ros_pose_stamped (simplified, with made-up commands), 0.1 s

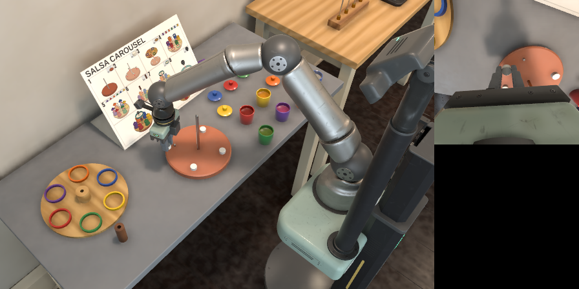R 539 254 87, 0 1 -100, 34 -94 -1, 20. Base. Camera -180 816 1203, 42 -47 -78, -74 -67 0
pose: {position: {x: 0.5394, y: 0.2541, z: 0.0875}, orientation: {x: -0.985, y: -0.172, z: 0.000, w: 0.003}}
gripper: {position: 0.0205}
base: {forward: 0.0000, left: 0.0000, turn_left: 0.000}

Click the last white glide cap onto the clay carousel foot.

pose: {position: {x: 0.5532, y: 0.2196, z: 0.0825}, orientation: {x: -0.991, y: -0.137, z: -0.003, w: 0.000}}
gripper: {position: 0.0005}
base: {forward: 0.0000, left: -0.0001, turn_left: 0.000}
